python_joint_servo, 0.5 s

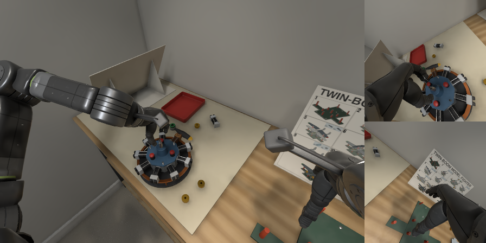R joints 114 49 -67 103 -103 98 -131, 527 -232 1074, 0 0 -100, 100 0 0, 96, tips 15 -12 123, 21 106 124, 4 106 125, -13 107 122, -28 104 102. L joints 141 42 -108 119 84 -87 93, 477 167 1004, 0 0 -100, -94 -33 0, 46, tips 15 -17 124, 24 -77 125, 6 -77 125, -10 -40 66, -22 -39 60. Torso joints 179. Base. Camera 282 -156 1398, 51 53 -68, 67 -74 -8
right.servo_j([1.984, 0.864, -1.161, 1.791, -1.803, 1.718, -2.284])
right.gripper.move(0.096)
right.move_thumb(0.015, -0.012, 0.123)
right.move_index(0.021, 0.106, 0.124)
right.move_middle(0.004, 0.106, 0.125)
right.move_ring(-0.013, 0.107, 0.122)
right.move_little(-0.028, 0.104, 0.102)
left.servo_j([2.453, 0.728, -1.885, 2.074, 1.464, -1.515, 1.624])
left.gripper.move(0.046)
left.move_thumb(0.015, -0.017, 0.124)
left.move_index(0.024, -0.077, 0.125)
left.move_middle(0.006, -0.077, 0.125)
left.move_ring(-0.010, -0.040, 0.066)
left.move_little(-0.022, -0.039, 0.060)
torso.move(0.179)
base.move(0.000, 0.000, 0.000)

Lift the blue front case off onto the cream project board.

left.servo_j([2.378, 0.738, -1.921, 2.136, 1.366, -1.481, 1.702])
left.move_thumb(0.015, -0.016, 0.124)
left.move_little(-0.021, -0.039, 0.060)
